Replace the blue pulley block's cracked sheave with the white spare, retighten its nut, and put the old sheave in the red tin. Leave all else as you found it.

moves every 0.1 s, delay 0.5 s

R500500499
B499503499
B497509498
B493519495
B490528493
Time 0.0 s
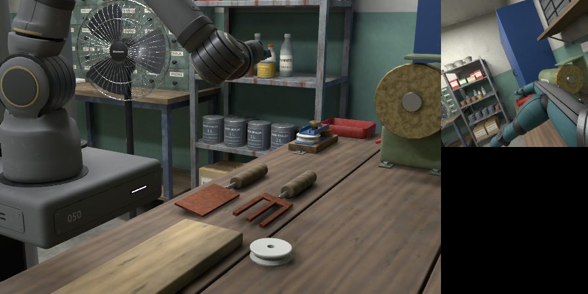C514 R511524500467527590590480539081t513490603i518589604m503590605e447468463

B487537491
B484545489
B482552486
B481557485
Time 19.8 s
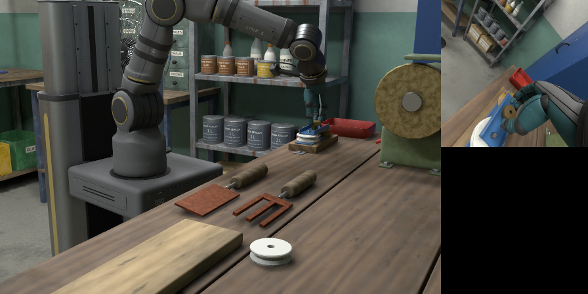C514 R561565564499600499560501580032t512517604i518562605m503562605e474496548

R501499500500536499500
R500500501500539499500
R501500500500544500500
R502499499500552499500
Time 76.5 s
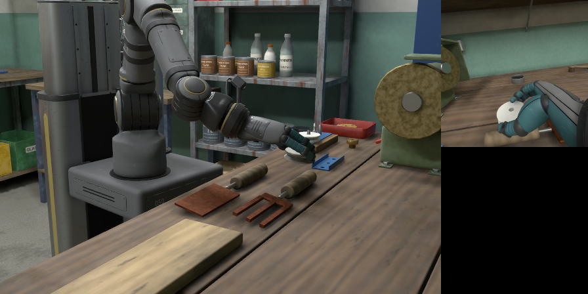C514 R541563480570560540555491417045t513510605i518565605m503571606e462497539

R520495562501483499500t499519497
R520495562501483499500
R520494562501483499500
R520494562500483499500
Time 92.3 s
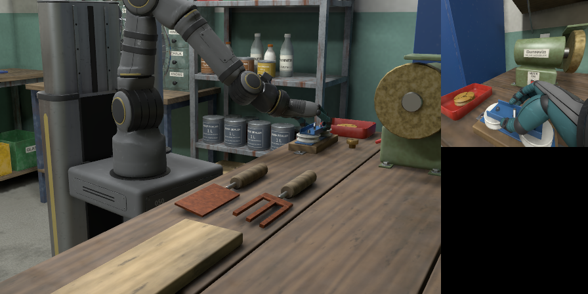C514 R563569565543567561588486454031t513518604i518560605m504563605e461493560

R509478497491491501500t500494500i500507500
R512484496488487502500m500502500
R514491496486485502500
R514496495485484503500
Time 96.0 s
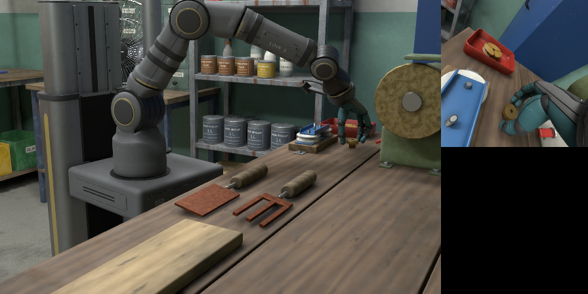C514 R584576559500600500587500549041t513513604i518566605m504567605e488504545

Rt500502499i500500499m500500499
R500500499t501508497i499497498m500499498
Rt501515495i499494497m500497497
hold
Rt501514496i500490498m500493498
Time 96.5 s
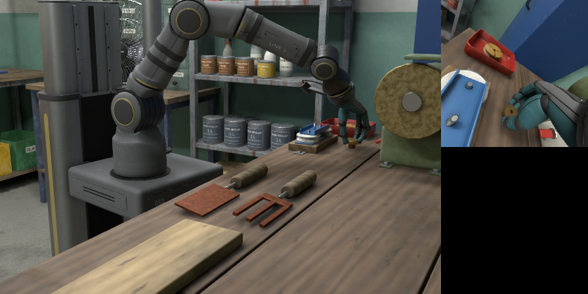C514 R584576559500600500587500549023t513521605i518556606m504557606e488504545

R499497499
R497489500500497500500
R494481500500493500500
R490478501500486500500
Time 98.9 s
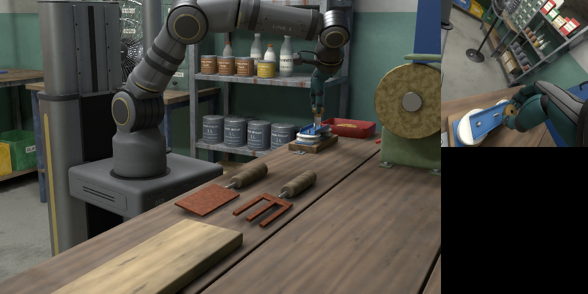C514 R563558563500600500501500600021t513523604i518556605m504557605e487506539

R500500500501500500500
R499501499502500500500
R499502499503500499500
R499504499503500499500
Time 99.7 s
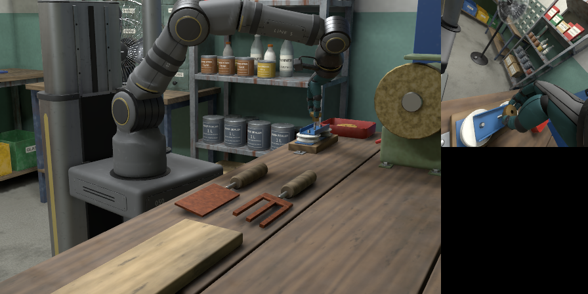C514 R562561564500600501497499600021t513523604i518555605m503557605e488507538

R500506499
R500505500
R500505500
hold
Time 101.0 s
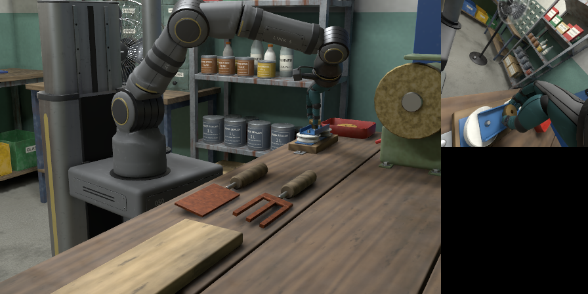C514 R561565564500600503497497600021t513523604i518555605m504557605e488507537

R501500499500562500500
R501500499500557499500
R500501499500550499500
R500501499500543499500
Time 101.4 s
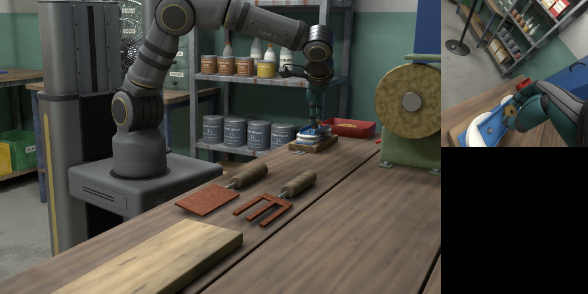C514 R561566564500600500535500594021t513522604i518555605m504556605e479500542

R500501499500538500500
R500500499500535500500
R500501498500535500500
R500501498500539500500
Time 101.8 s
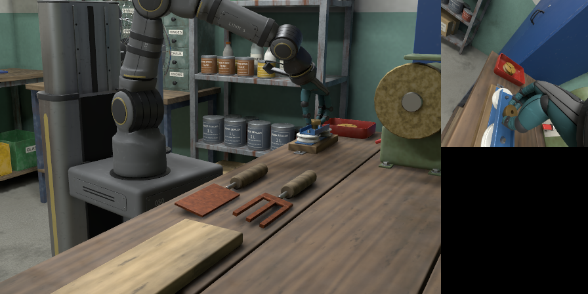C514 R562566564499600500589501545021t512522604i518555605m504556605e466494556

R500501498500545500500
R500500498499552500500
R501500497499558500500
R501500497499563499500
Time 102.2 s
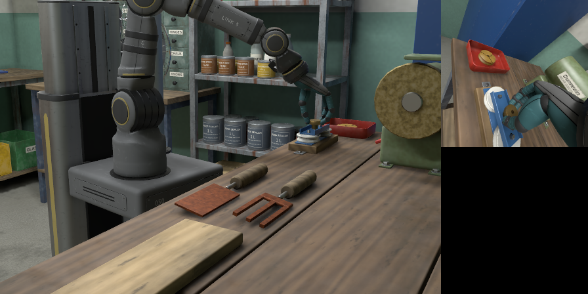C514 R562566564500600500600500498021t512523604i518555605m504557605e462493561

R500500497499564499500
R500500497499565500500
R499501497499565501500
R499501497499564502500
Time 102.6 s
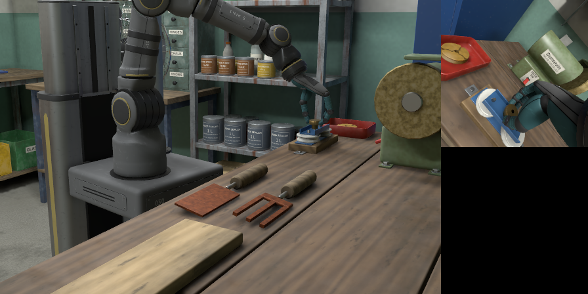C514 R562566564499600501586501449021t512524604i518556605m504558605e465494560

R498501498499560502500e547535505
R498501498499542501500t502515496
R498501499499522501500
hold
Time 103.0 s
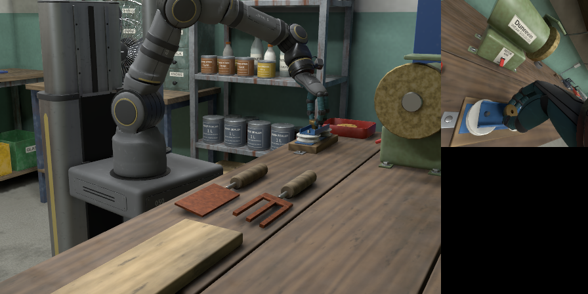C514 R563566564501600501528501404021t512523604i518556605m504557605e483499555

R498500499500502501500
hold
Rt501511497i500493498m500496499
R499499500t500504499i500498499m500499499
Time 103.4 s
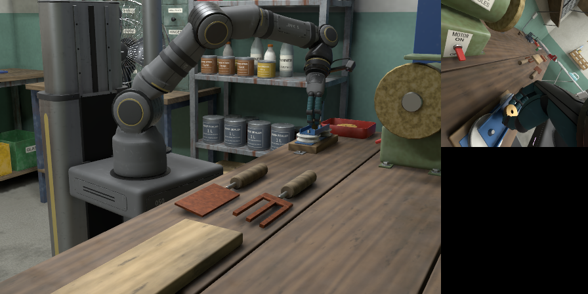C514 R563566563501600500460500409021t512523604i518555605m504557605e499510557

R500497500500496501500t499500500i500501500m500501500
R500497501501478501500t500499500i500501500m500502500e484486503
R500497501501457500500t500498500i500502500m500502500
R499497501500442500500t500497500i500502500m500502500
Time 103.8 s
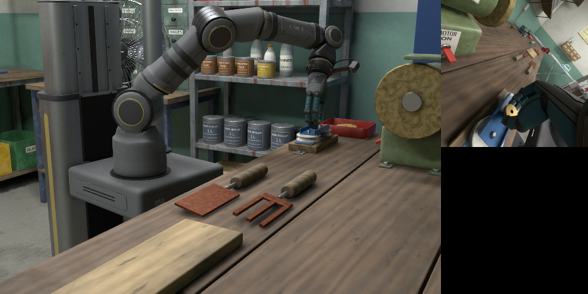C514 R562566563500600499453500412021t513523604i518555605m504556605e500511557

R498498500500436500500t500495500i500504500m500504500
R498499500499435500500
R498500500500435500500
R498500500500435500500t499499500
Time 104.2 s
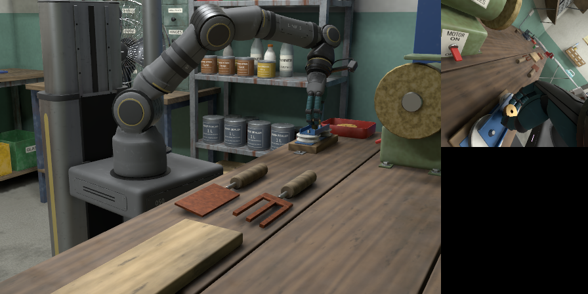C514 R563565564500600500466500406025t513521604i518558605m504559605e499510558

R498500500500436500500
R498499499500441500500
R499498498501448499500
R501498498501455499500
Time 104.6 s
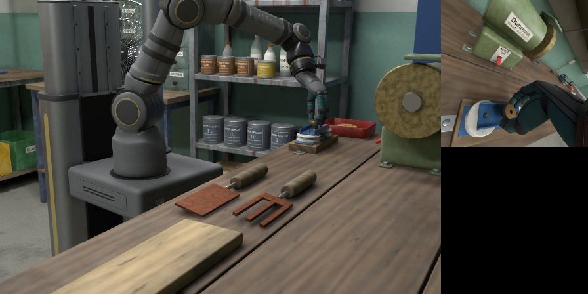C514 R562565564500600500540500408033t513517604i518562605m503562605e482499557

R502497498501461498500
R502498498501464498500
R501498498501464499500
R500499498500459500500
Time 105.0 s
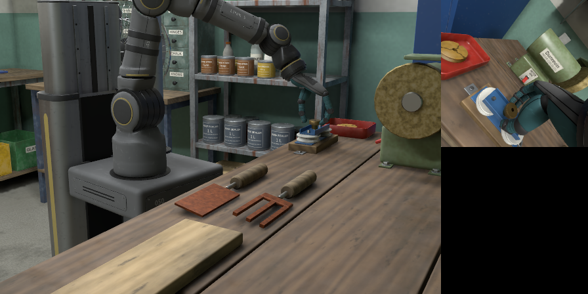C514 R561566564498600499595501467034t512516604i518562605m503563605e462493562

R500499498500453500500
R500500498500445500500
R500499499501439500500
R500499498501436500500
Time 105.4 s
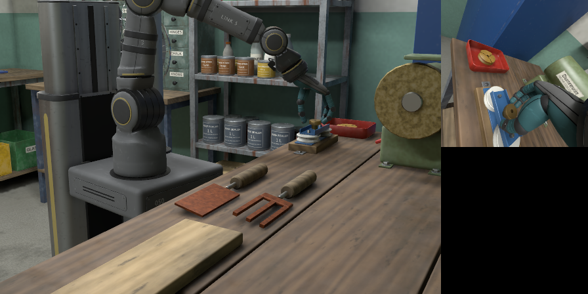C514 R561565564500600500600500507034t512516604i518562605m503563605e461493561

R500499498501434500500
R500500497501434500500
R500501497501434500500
R500501498500435501500
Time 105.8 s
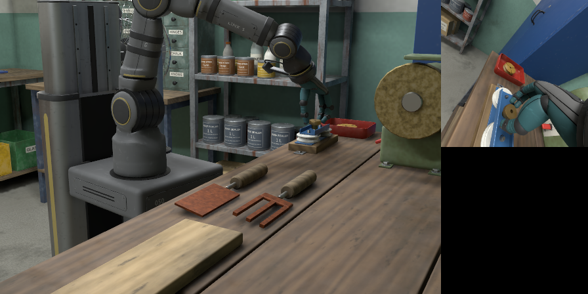C514 R561565564500600499580501560034t512516604i518562605m503563605e467494556

R500501498500439501500
R500501498499457501500
hold
R499500499499493500500
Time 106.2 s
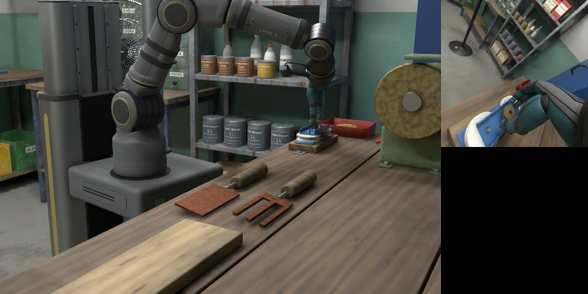C514 R562565564500600500513500599034t512516604i518562605m503563605e482501544

R499499499
hold
R500499499500500500500t500503500i500498500m500497500
R500500499t500509500i500492500m500491500
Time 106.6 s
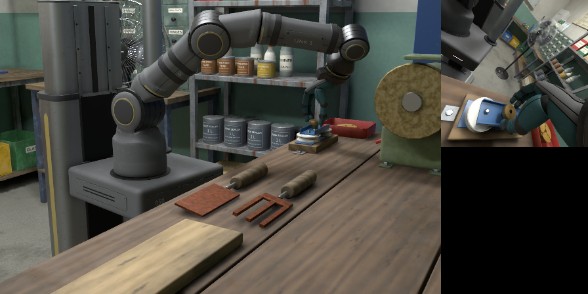C514 R562565563500600500451500587034t512516604i518562605m503563605e499514540

R500500499500499500500t500504500i500496500m500496500
Rt501506499i499497499m500498499
R499500499500504500500t501510497i499495498m500497498
R499500500500522500500t501515496i499491498m500495498
R499499500500543500500t501511497i500493499m500496499
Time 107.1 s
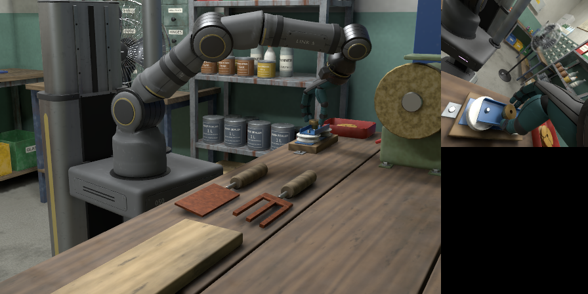C514 R562565563500600500448500585033t512517604i518562605m503562605e500515541

R499499501500558500500t501509498i500495499
R499499501501564499500i500495499
R499500501501565499500
R499500500500565499500t501512497i499494499
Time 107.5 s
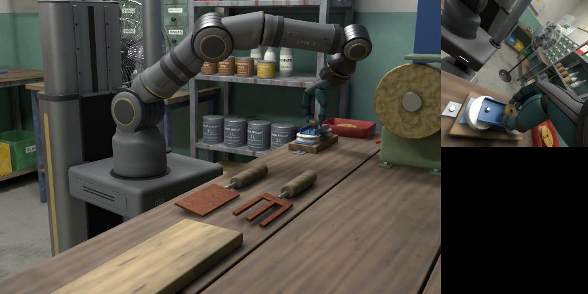C514 R562565563500600500448500586023t513523604i518557605m503558605e500515541

R500500500500565500500t501514496i499493498m500496499
R500500500500565500500t502515496
R500500500500561499500t502516496i500491498m500494499
R500499500500555499500
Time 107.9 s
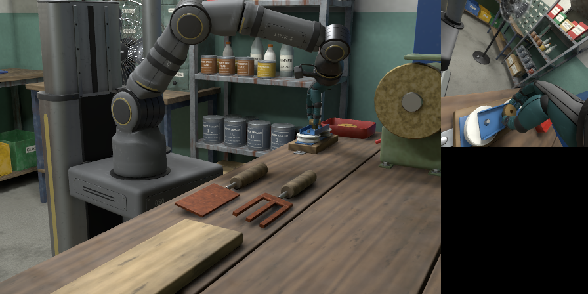C514 R562565564500600500505500600022t513522604i518556605m503557605e487504541

R501499500500547499500m501493498
R501500500500540499500
R501500500500536499500
R500500500500536500500
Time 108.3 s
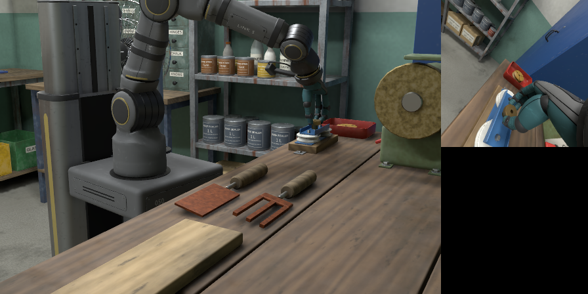C514 R561565564499600500575501567021t512523604i518556605m503557605e470495553

R500500500500539500500
R501500499500544500500
R501500499500552500500t504514496i499490497
R501500498499559500500
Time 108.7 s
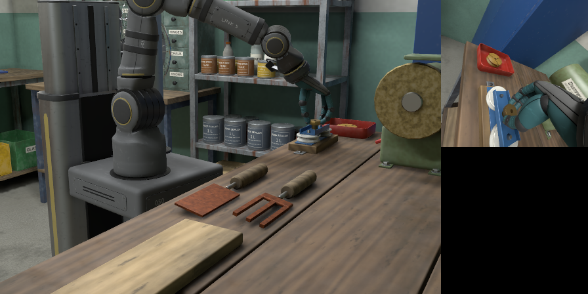C514 R562565564500600500600500507021t511524604i519556605m504558606e461493561

R502499498499564499500
R501499498499566499500
R501500498499566499500
R501500498499566500500
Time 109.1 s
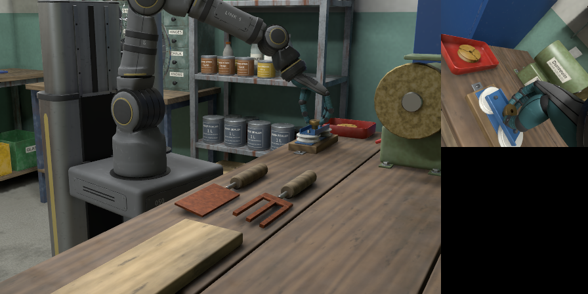C514 R562566564499600501592501460020t511524604i519557605m504558606e464493561

R500500498499566501500
R499500498500563501500
R499500498500544501500
R499500498500523501500
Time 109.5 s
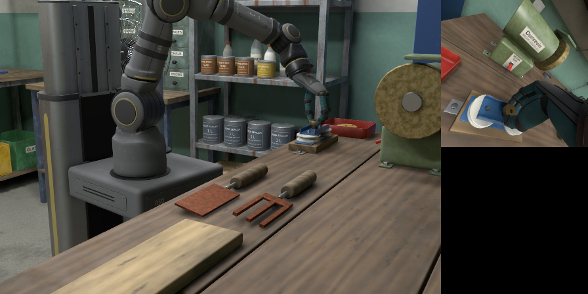C514 R562565564500600501548501413021t513524604i519556605m504557605e477497557

R499500499
R499500499500502501500
hold
hold
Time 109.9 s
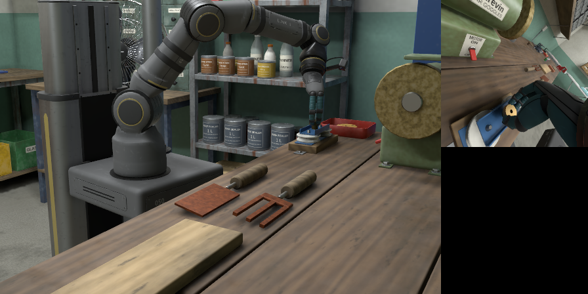C514 R563565564501600500473501404021t512523604i519556605m504557605e495507558

R499499499t502512497i499493498m500496499
R500498499500497500500t501504499i500498499m500499499e499500496
R500498499500478500500t500499500i500501500m500501500
R500498500500457500500t500499500i500501500m500501500
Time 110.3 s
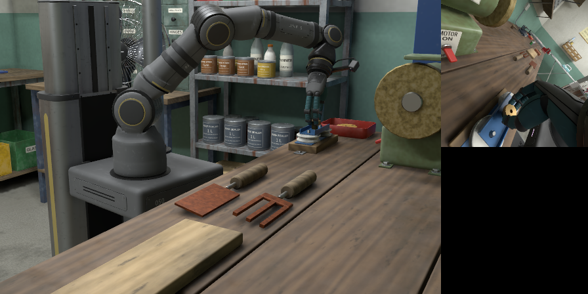C514 R562565564500600500454500411021t513523604i519556605m504557605e499510559

R499498501500442500500t500498500i500502500m500502500
R498499501500436500500t500498500i500502500m500503500
R498499500500435500500t499495500i500505500m500505500
R498499500500435500500i500504500m500503500
R498499500500435500500i499502500
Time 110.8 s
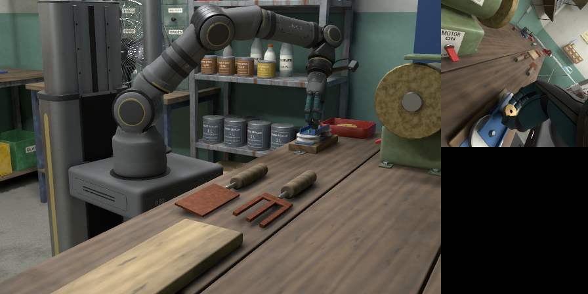C514 R563565564500600500460500408023t513522605i519557605m503558605e499510558

R498500500500436500500i499501500
R498499500500441500500
R499499499500448499500
R501497498501456498500
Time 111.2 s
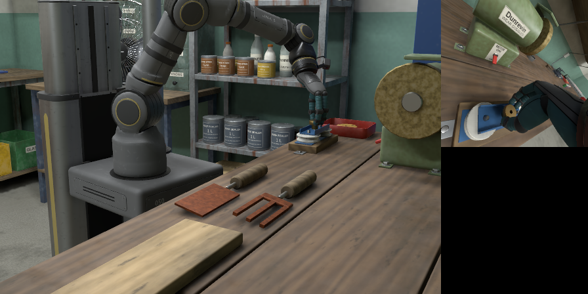C514 R562565564500600500532500405029t513519605i519560605m503561606e482499557

R501497497501461498500
R502497497501464499500
R501499498501463500500
R500499499500459500500
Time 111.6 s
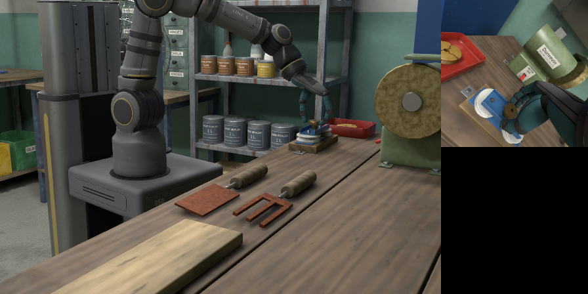C514 R561566565498600500589501454034t513516605i518562605m503563606e464493560

R500500499500453500500
R500499498501446499500
R500499498501439500500
R500499498501436500500
